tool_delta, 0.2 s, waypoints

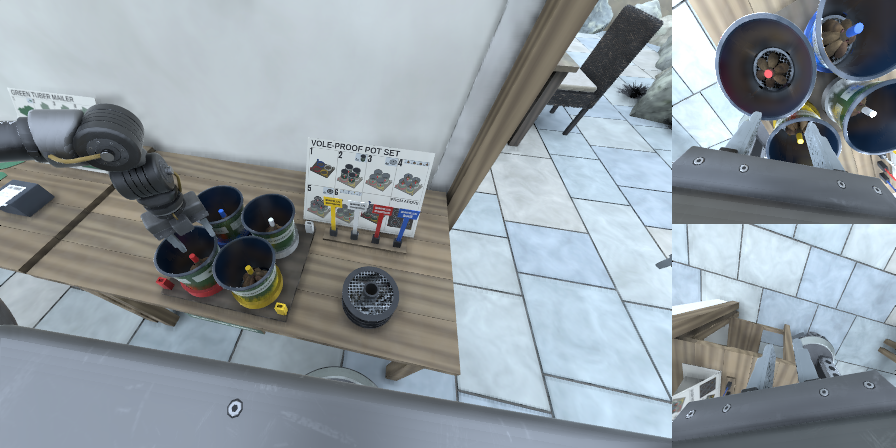R 625 409 200, 0 100 0, 29 0 -96, 26. L -348 510 338, 0 100 1, 76 0 64, 62. Base. Camera 751, 0 80 60, 100 0 0

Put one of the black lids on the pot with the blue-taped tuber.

R500500501500500500500 L457536487501499500500
